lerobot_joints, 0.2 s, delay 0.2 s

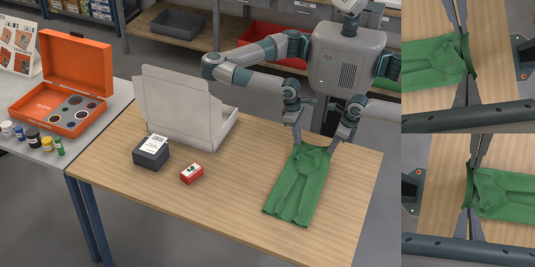R joints 95 36 -92 131 -88 74 5, 447 -63 873, 1 24 -97, 100 0 1, 6. L joints 99 38 -97 131 -87 70 3, 446 75 873, 1 -25 -97, -100 0 -1, 3. Torso joints 588. Base. Camera 1887 244 2183, -66 -36 -66, -45 89 -3
{"right_j1.pos": 95.5, "right_j2.pos": 35.8, "right_j3.pos": -92.2, "right_j4.pos": 130.7, "right_j5.pos": -88.1, "right_j6.pos": 73.9, "right_j7.pos": 4.9, "right_grip.pos": 5, "left_j1.pos": 99.5, "left_j2.pos": 37.5, "left_j3.pos": -97.2, "left_j4.pos": 131.4, "left_j5.pos": -87.0, "left_j6.pos": 69.8, "left_j7.pos": 3.5, "left_grip.pos": 2, "t1.pos": 587.6, "forward.pos": 0.0, "left.pos": 0.0, "turn_left.pos": 0.0}

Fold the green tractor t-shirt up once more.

{"right_j1.pos": 98.5, "right_j2.pos": 35.6, "right_j3.pos": -90.2, "right_j4.pos": 124.9, "right_j5.pos": -83.0, "right_j6.pos": 75.8, "right_j7.pos": -0.4, "right_grip.pos": 6, "left_j1.pos": 102.0, "left_j2.pos": 37.2, "left_j3.pos": -94.8, "left_j4.pos": 125.4, "left_j5.pos": -81.8, "left_j6.pos": 72.2, "left_j7.pos": -2.1, "left_grip.pos": 0, "t1.pos": 592.2, "forward.pos": 0.0, "left.pos": 0.0, "turn_left.pos": 0.0}
